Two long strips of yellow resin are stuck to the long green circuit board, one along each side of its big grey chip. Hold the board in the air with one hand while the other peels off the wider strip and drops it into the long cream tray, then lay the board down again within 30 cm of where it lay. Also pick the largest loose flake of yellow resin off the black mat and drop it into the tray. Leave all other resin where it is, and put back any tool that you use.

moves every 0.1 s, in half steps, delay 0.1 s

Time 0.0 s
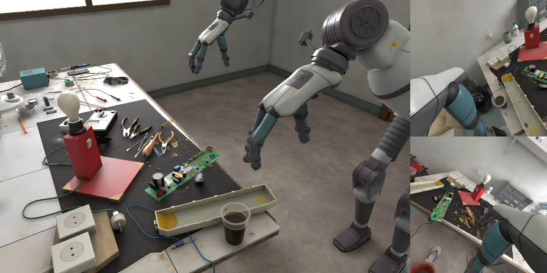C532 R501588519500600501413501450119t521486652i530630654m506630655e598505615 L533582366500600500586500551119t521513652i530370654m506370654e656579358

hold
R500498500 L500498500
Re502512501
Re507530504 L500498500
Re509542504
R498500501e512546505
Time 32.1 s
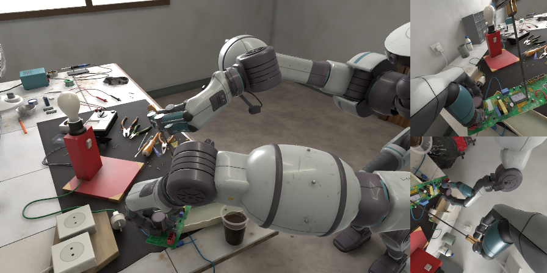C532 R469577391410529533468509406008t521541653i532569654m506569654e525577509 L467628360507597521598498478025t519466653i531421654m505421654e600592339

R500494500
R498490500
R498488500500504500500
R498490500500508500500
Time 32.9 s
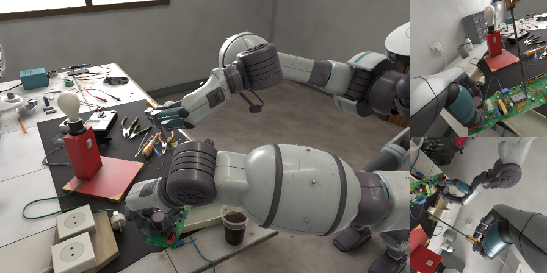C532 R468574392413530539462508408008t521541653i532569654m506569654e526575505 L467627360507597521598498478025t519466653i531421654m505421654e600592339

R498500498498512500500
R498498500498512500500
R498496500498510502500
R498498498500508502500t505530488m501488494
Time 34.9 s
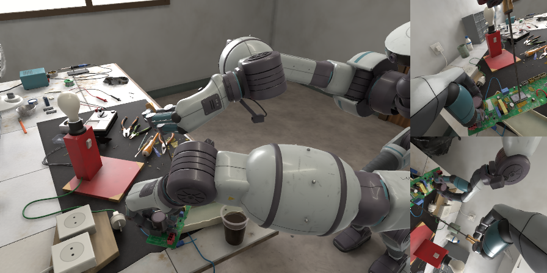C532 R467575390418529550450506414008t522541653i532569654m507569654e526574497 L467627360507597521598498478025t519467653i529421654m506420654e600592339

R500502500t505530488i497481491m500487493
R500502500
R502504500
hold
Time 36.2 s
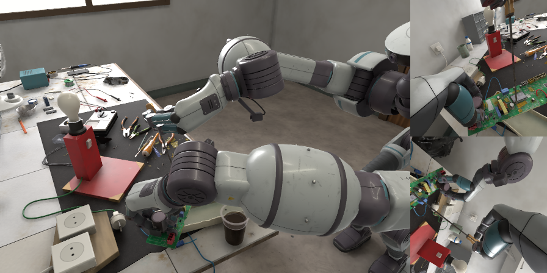C532 R466577393419532550450508414007t522541653i529569654m506567653e526574499 L467627360507597521598498478025t519467653i529421654m506420654e600592339

R481506512497500490500 L500500500
R481506508497500492500
R487506505497500492500
R494502503
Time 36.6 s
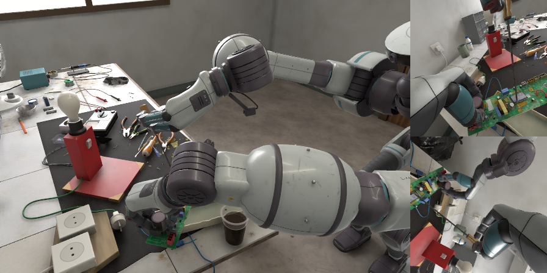C532 R463578395422538549451510413007t522541653i529570654m506567653e526575501 L467628360507597521598498478025t519467653i529421654m506420654e600592339

R498500502
hold
hold
R508496501502500504500
R514492499501500508500
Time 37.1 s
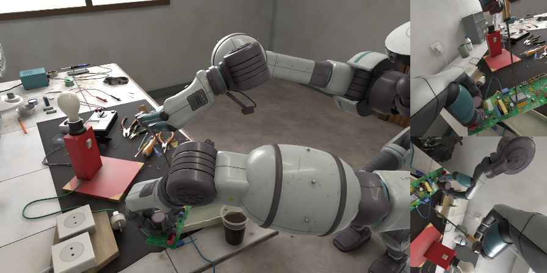C532 R462579395422540549451510413007t522541653i529570654m506567653e525576501 L467628360507597521598498478025t519467653i529421654m506420654e600592339

R518488500501500510500
R518488502501500508500
R516492504501500506500
R513494507501500506500
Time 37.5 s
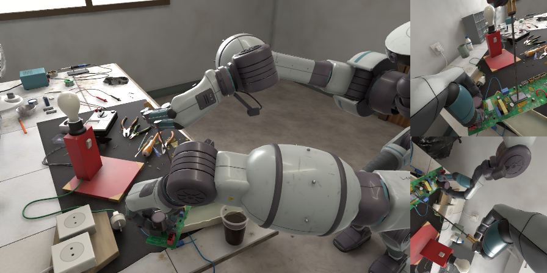C532 R466576395420534549451507413007t522541653i529570654m506567653e526575502 L467627360507597521598498478025t519467653i529421654m506420654e600592339

R509498509t503530488
R505500511
R503502508
R502504504
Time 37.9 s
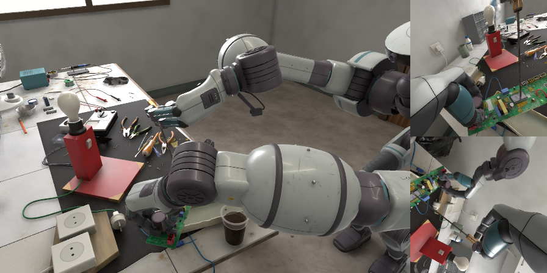C532 R467576397419532549450507413007t522541653i529569654m506567653e526575504 L467628360507597521598498478025t519467653i529421654m506420654e600592339

R500506500
R498506500500500498500
R496504502
R496504502500500498500
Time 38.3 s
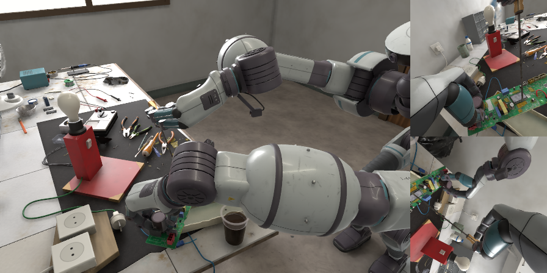C532 R467577397419533549450507413007t522541653i529569654m506567653e525576504 L467628360507597521598498478025t519467653i529421654m506420654e600592339

hold
hold
hold
R492502503499500494500
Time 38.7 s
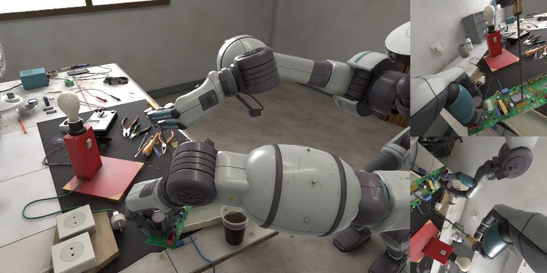C532 R467578397420534549451507413007t522541653i529569654m506567653e525576504 L467628360507598521598498478025t519467653i529421654m506420654e600592339

R481506506497500490500
R473510507497500486500e500500502
R469512507495500485500e500502504
R469510509495500485500e499504506
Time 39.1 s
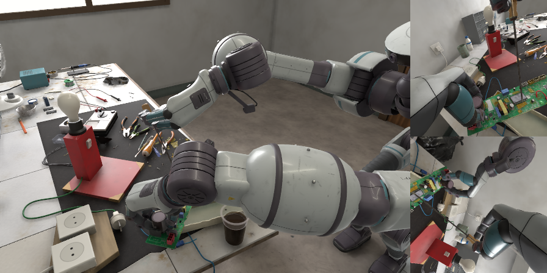C532 R462580399423541548451510413007t522541653i529570654m506567653e525576505 L467628360507598521598498478025t519467653i529421654m506420654e600592339

R471510511496500483500
R471512509496500483500
R471514509495500485500t502530488i500480491m500491496
R471514509495500485500
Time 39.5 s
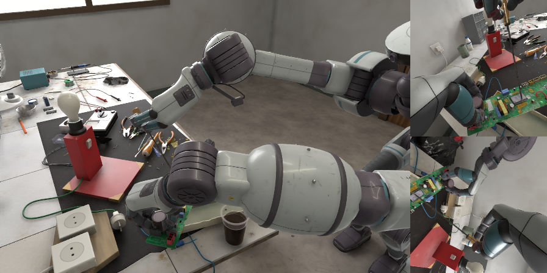C532 R456583400428551547452513413007t522541653i529570654m506567653e525578505 L467628360506598521598498478026t519467653i529421654m506420654e600592339

R471514509496500483500
R471516509496500483500
R473516509495500485500
R475518507495500485500
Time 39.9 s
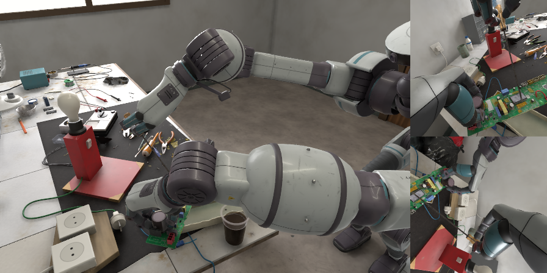C532 R450587402435561546453516413007t522541653i529570654m505567654e525580504 L467628360507598521598498478026t519467653i529421654m506421654e600592339

R477514506495500487500
R487508505
hold
R500500500500500500500
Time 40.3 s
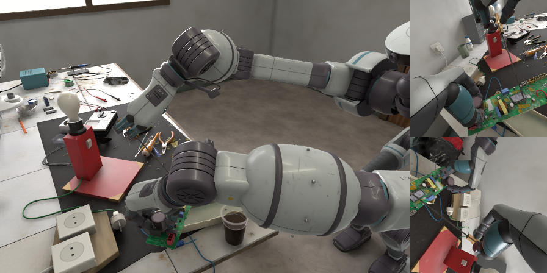C532 R447589403440567544454517413007t521542653i529569654m505568654e524581504 L467628360507597521598498478025t519467653i529421654m506421654e600592339

R500498500
hold
hold
hold
R502500496
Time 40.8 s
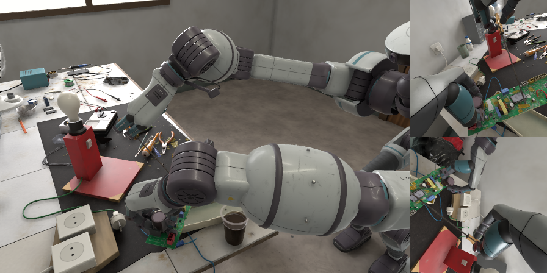C532 R447589403440567544454517413007t521542653i529569654m505568654e524581504 L467628360507597521598498478025t519467653i529421654m506421654e600592339

R503500494
R507500493
R509500493
R511500491
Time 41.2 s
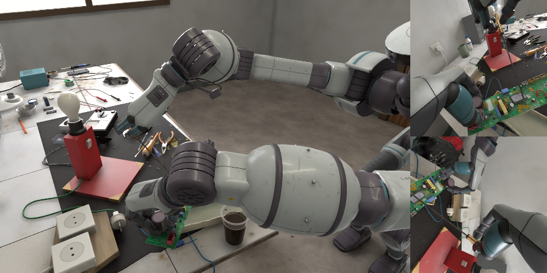C532 R448589402440567544454517413007t521542653i529569654m505568654e524581503 L467628360507597521598498478025t519467653i529421654m506421654e600592339

R511500493
R509500495
R508500497t502529488
hold
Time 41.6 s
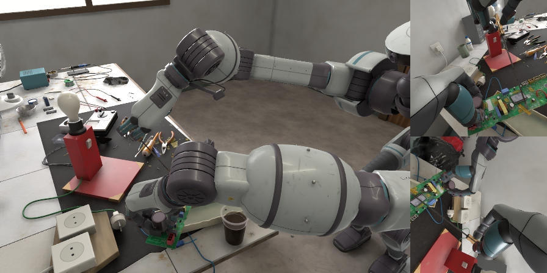C532 R450590401440567544454517413007t521542653i529569654m505568654e524581502 L467628360507597521598498478025t519467653i529421654m506421654e600592339

hold
hold
R506490501501500506500e502488504
R512482499503500512500
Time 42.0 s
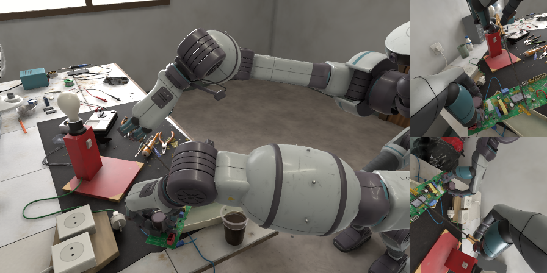C532 R450590401440567544454516413007t521542653i529569654m505568654e524581502 L467628360507597521598498478025t519467653i529421654m506421654e600592339

R521472496504500517500
R523470492506500521500
R526470487508500523500
R526474483508500523500
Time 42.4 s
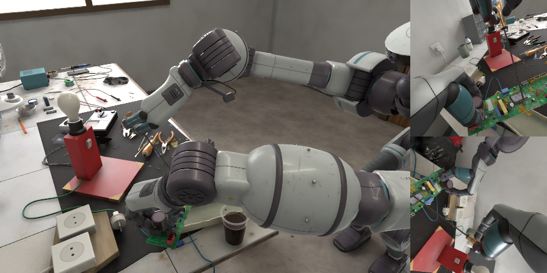C532 R454584400431556546452513413007t521542653i529569654m505568654e525578503 L467627360507597521598498478025t519467653i529421654m506420654e600592339

R528480479506498521500
R526486481506498519500
R520492486505500513500
R513500491
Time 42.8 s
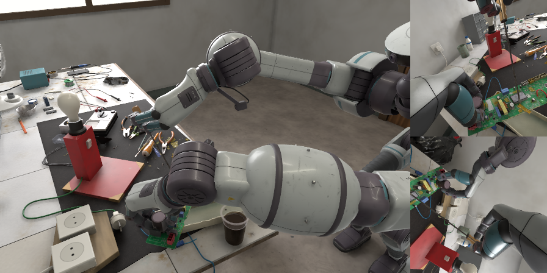C532 R459579396424543548451510413007t521542653i529569654m505568654e525577502 L467628360507597521598498478025t519467653i529421654m506420654e600592339

R507506495500500502500
R504506498
R504504498e502494504 Lt505469490i501520493m500512496
R506502499
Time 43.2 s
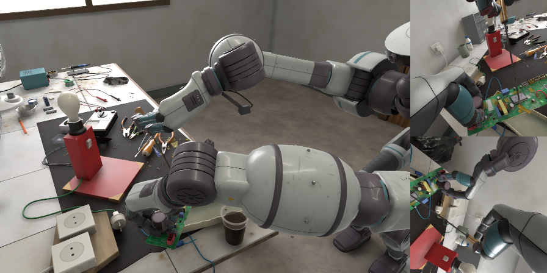C532 R460580395423542548451510413007t521542653i529569654m505568654e525577501 L467628360507597521598498478025t519467653i529421654m506420654e600592339

R510498499
R512500499
R512500499
R510500499
